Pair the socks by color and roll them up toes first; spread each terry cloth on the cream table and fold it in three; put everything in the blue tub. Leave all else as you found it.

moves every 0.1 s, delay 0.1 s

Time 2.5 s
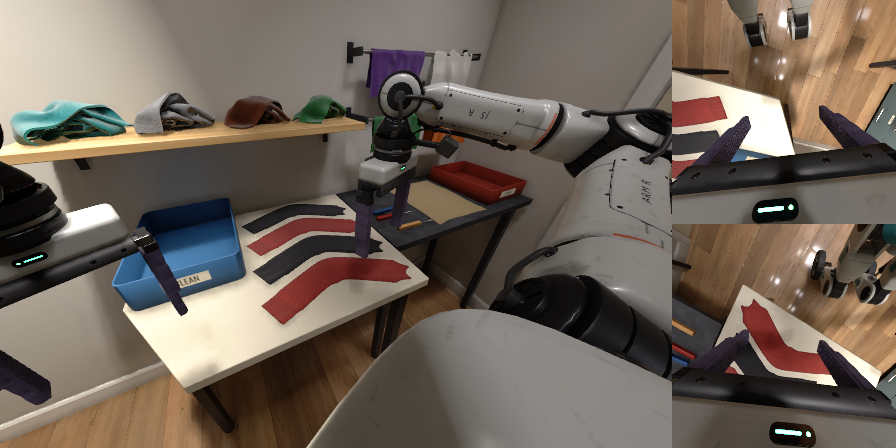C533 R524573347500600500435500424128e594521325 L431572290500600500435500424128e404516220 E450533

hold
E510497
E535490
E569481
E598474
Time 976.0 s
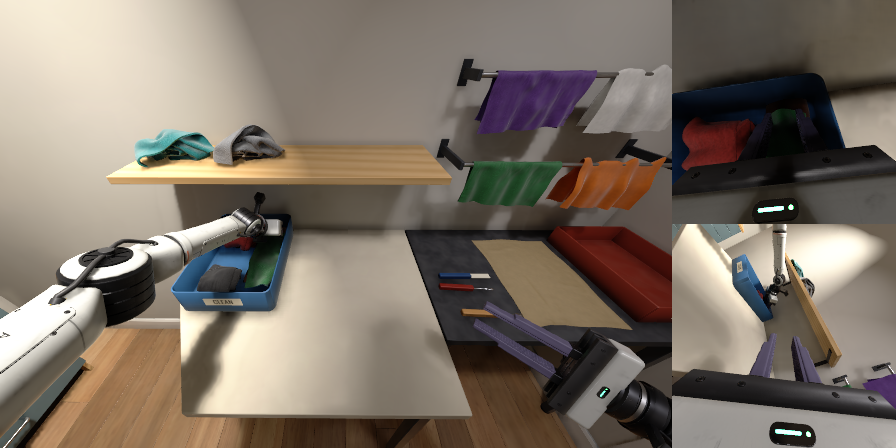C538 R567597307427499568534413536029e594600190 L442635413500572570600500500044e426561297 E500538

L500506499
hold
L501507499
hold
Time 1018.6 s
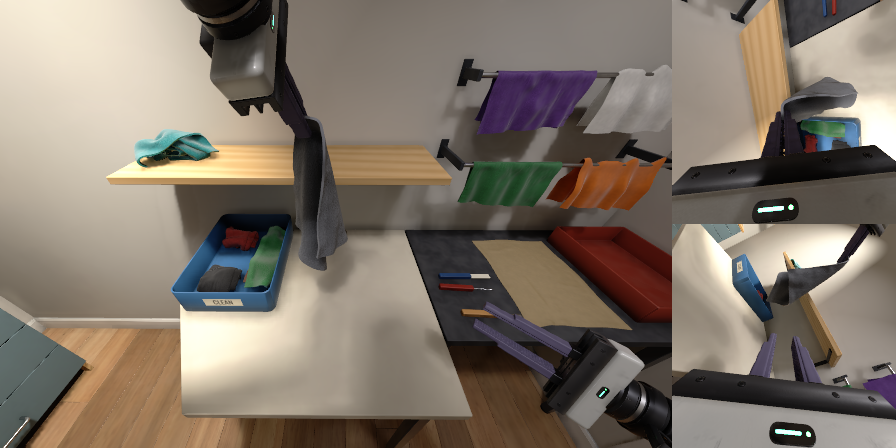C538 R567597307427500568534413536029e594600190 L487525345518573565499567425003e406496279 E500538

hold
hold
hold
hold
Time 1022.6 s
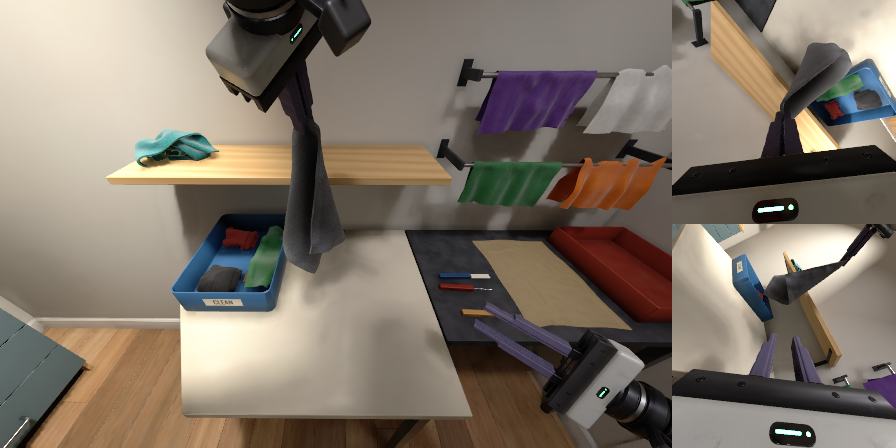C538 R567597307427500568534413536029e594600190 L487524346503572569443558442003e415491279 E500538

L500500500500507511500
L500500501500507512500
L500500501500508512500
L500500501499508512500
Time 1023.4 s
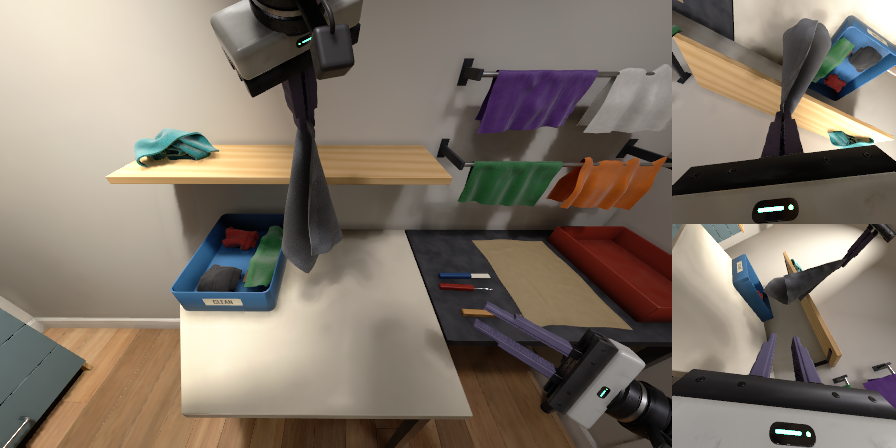C538 R567597307427500568534413536029e594600190 L487523347493572569415533458003e421488279 E500538

L500500501499507511500
L500500501500506509500
L500499501500504507500
L500500501500502504500
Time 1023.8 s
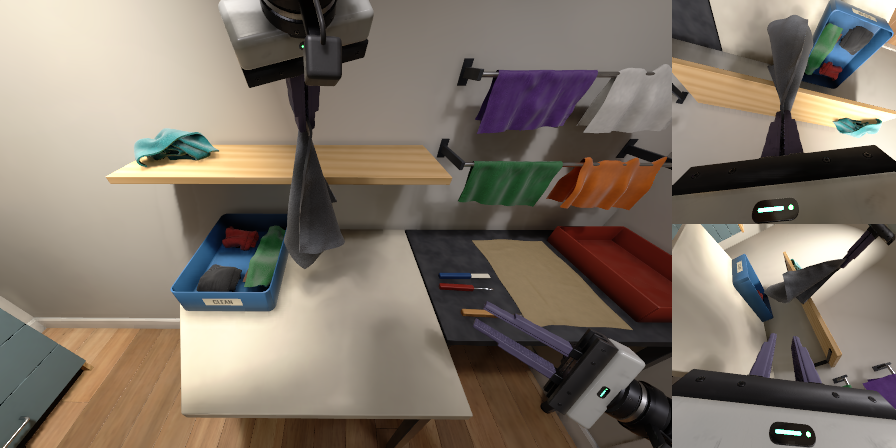C538 R567597307427500568534413536029e594600190 L487523348489571570407518468003e424487279 E500538

L500500500
hold
hold
hold
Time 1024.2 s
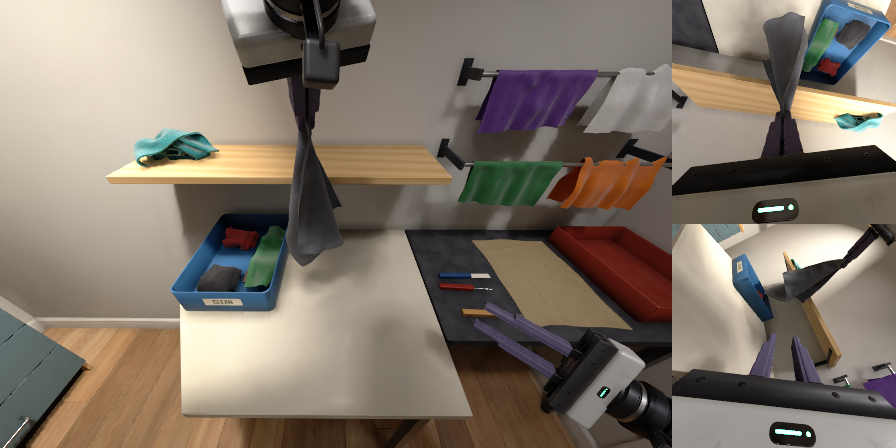C538 R567597307427500568534413536029e594600190 L487523348488571570406514469003e424487279 E500538

hold
hold
hold
hold
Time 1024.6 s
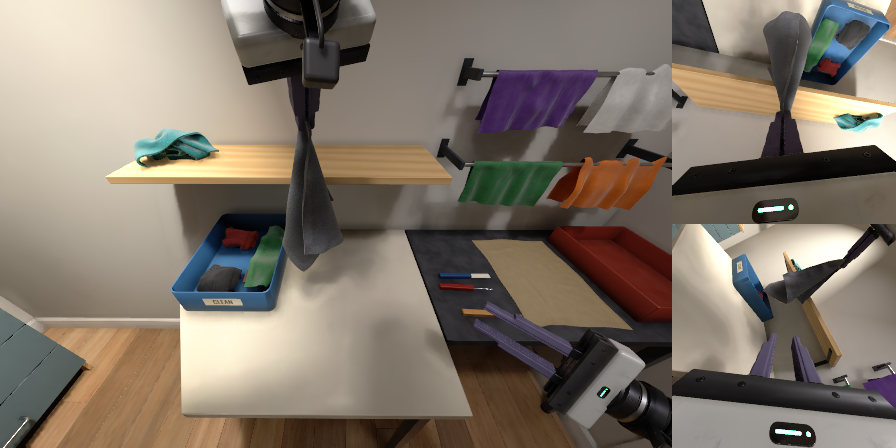C538 R567597307427500568534413536029e594600190 L487523348488571570406514469003e424487279 E500538

hold
hold
hold
hold
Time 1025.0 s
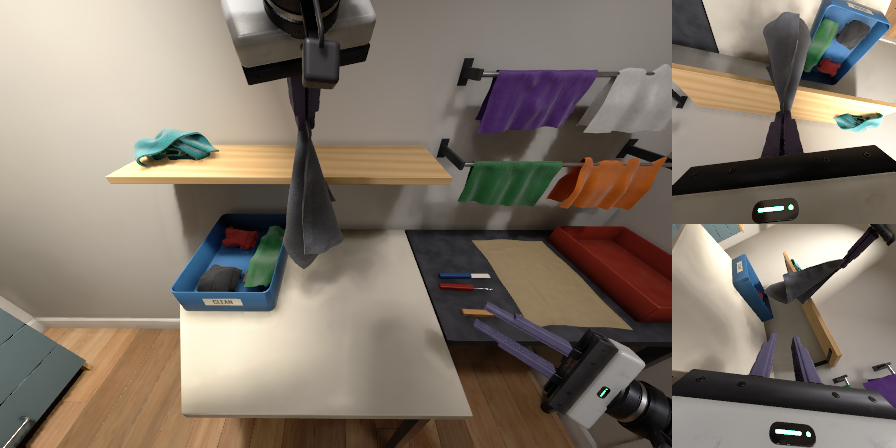C538 R567597307427500568534413536029e594600190 L487523348488571570406514469003e424487279 E500538

hold
hold
hold
hold
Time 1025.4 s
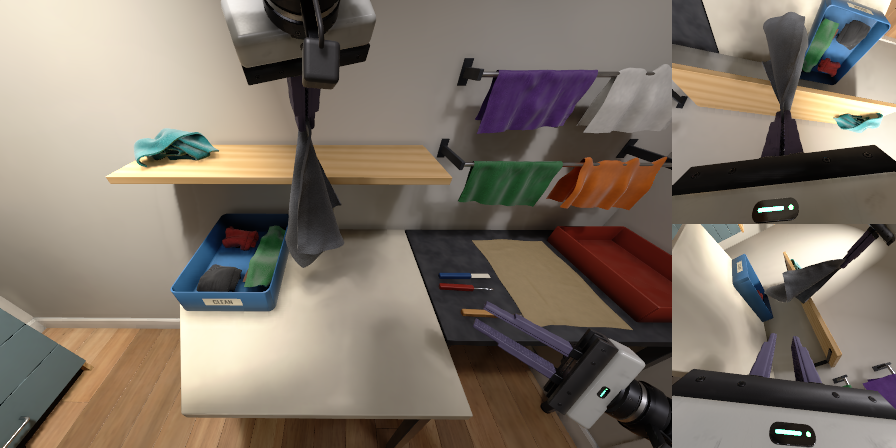C538 R567597307427500568534413536029e594600190 L487523348488571570406515469003e424487279 E500538

hold
hold
hold
hold
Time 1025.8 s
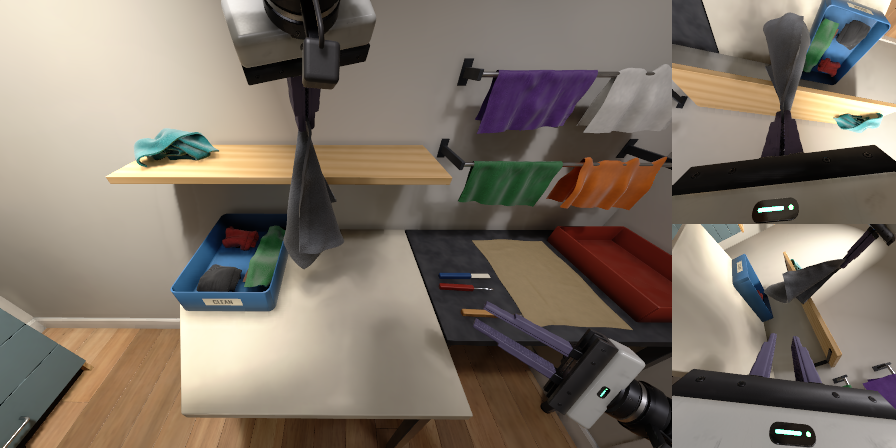C538 R567597307427500568534413536029e594600190 L487523348488571570406515469003e424487279 E500538

hold
hold
hold
hold
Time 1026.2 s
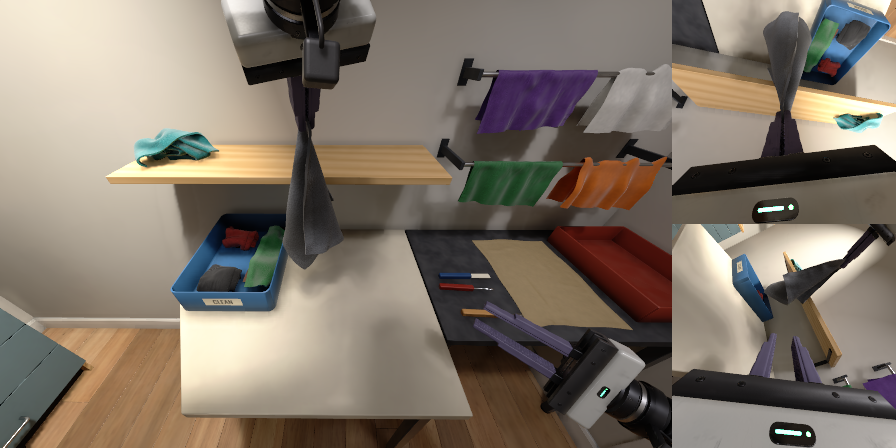C538 R567597307427500568534413536029e594600190 L487523348488571570406515469003e424487279 E500538

hold
hold
hold
hold
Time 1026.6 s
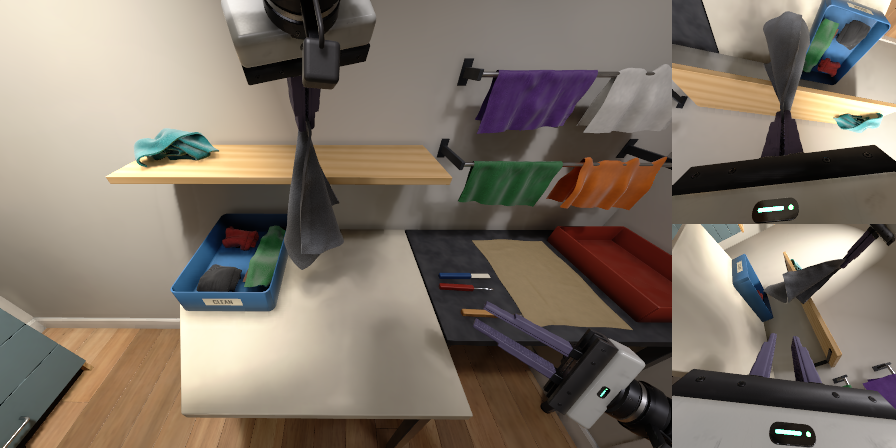C538 R567597307427500568534413536029e594600190 L487523348488571570406514469003e424487279 E500538

hold
hold
hold
hold
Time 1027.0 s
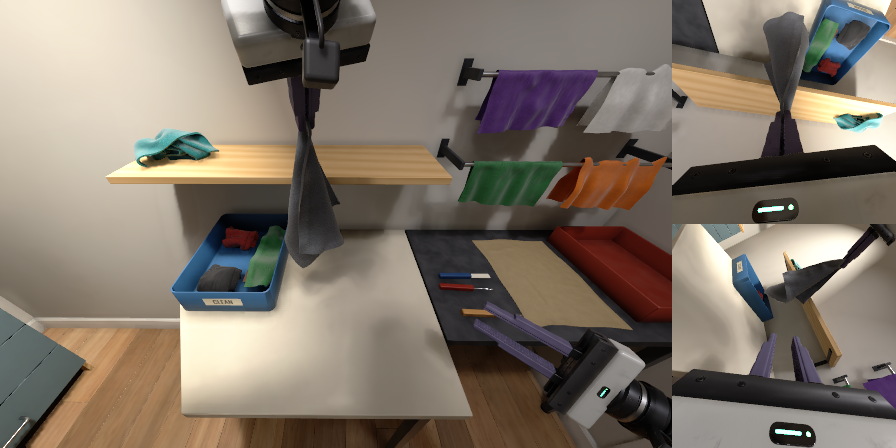C538 R567597307427500568534413536029e594600190 L487523348488571570406514469003e424487279 E500538

hold
hold
hold
hold
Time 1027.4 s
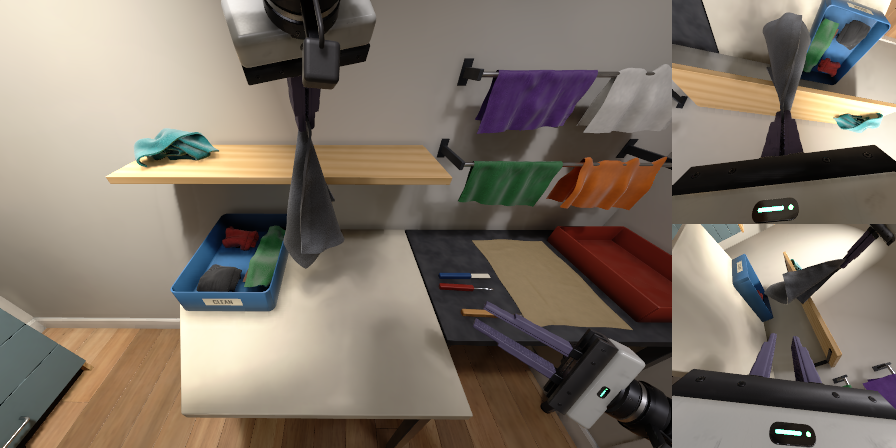C538 R567597307427500568534413536029e594600190 L487523348488571570406514469003e424487279 E500538

hold
hold
hold
hold
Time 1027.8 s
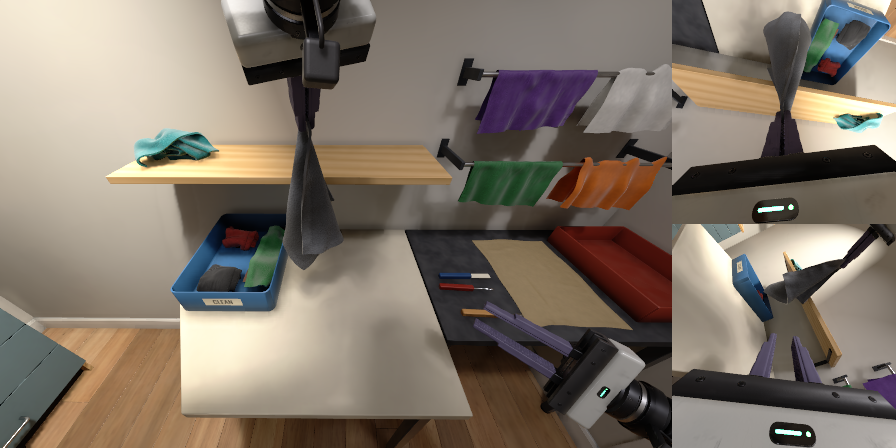C538 R567597307427500568534413536029e594600190 L487523348488571570406514469003e424487279 E500538

hold
hold
hold
hold
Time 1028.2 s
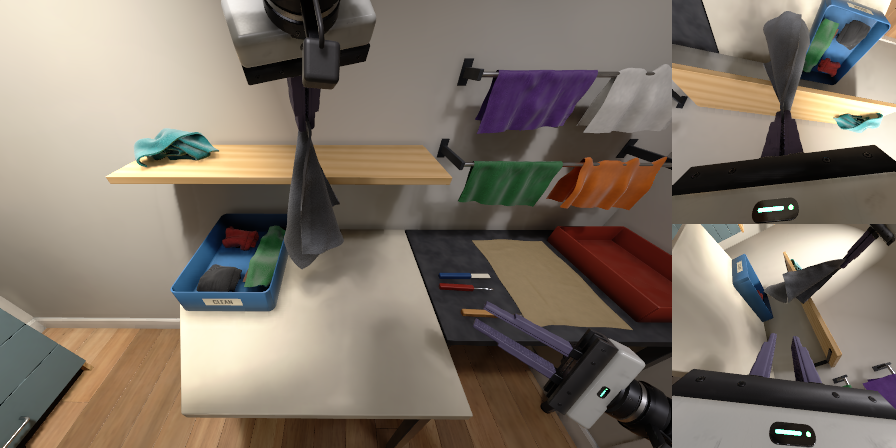C538 R567597307427500568534413536029e594600190 L487523348488571570406514469003e424487279 E500538

hold
hold
hold
hold
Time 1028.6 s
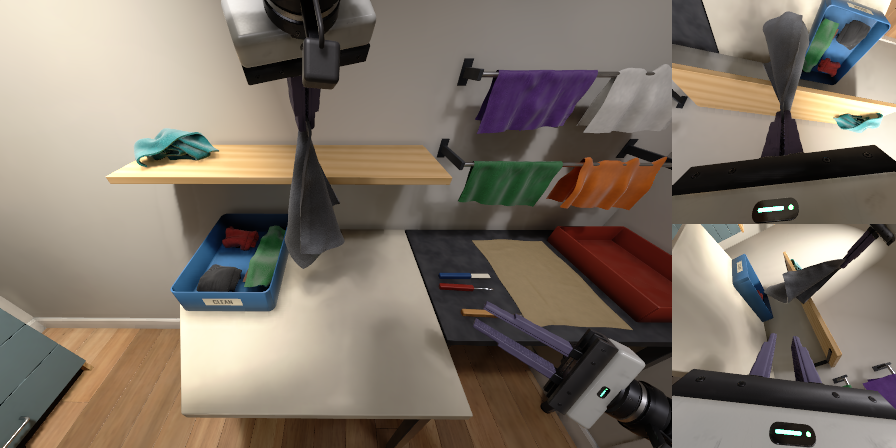C538 R567597307427500568534413536029e594600190 L487523348488571570406514469003e424487279 E500538

hold
hold
hold
hold
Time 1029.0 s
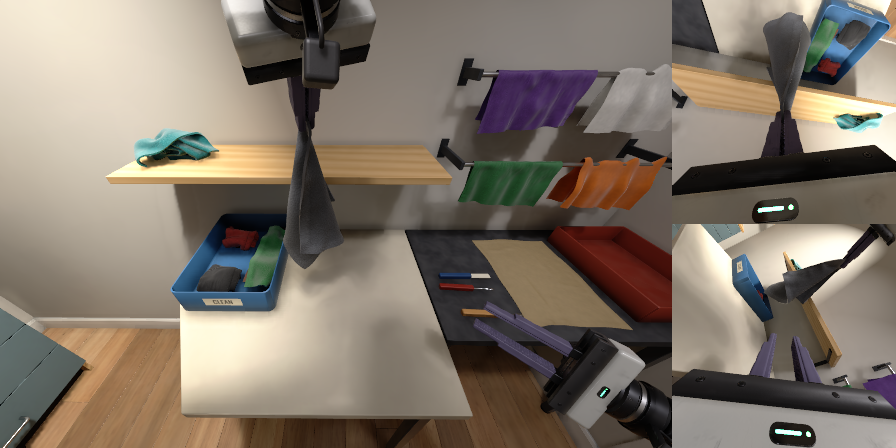C538 R567597307427500568534413536029e594600190 L487523348488571570406514469003e424487279 E500538

hold
L500500500500498497500
L500500499500495494500
L500500499500492490500
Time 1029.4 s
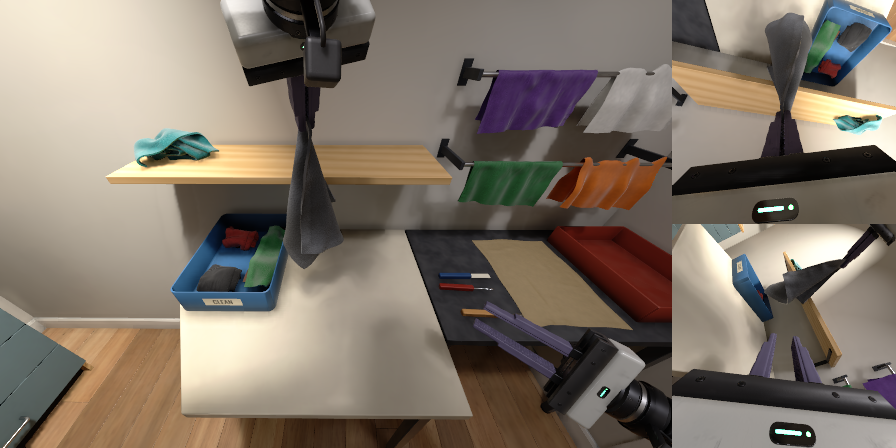C538 R567597307427500568534413536029e594600190 L487523348489571569407518467003e424487279 E500538

L500500499501490487500
L499501499501489486500
L499501498501489486500
L500500498501489486500
